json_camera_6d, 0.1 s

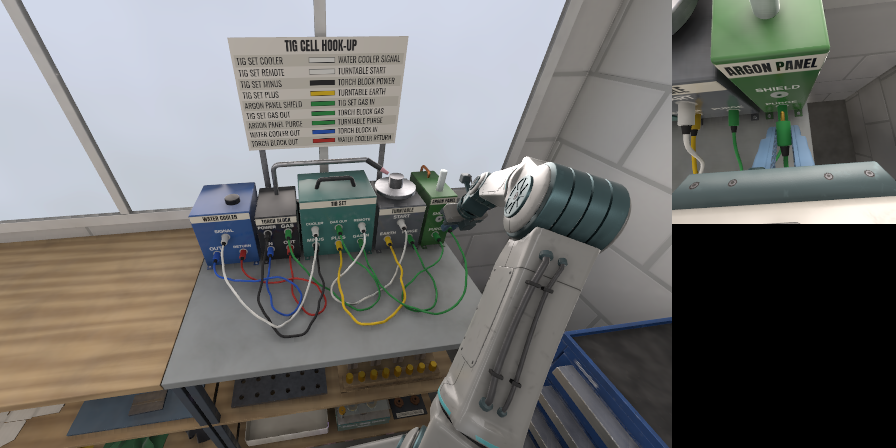R 351 10 871, -7 40 91, 99 -7 11, 17. Base. Head -11 37. Camera 653, 0 -80 -60
{"arm": {"position": [0.351, 0.010, 0.871], "rotation": [-0.111, -0.912, 0.395, 0.991, -0.074, 0.109], "gripper": 0.017}, "base": [0.000, 0.000, 0.000], "head": [-0.185, 0.641]}

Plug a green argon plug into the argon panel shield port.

{"arm": {"position": [0.349, 0.008, 0.873], "rotation": [-0.112, -0.914, 0.391, 0.991, -0.075, 0.109], "gripper": 0.000}, "base": [0.000, 0.000, 0.000], "head": [-0.184, 0.641]}
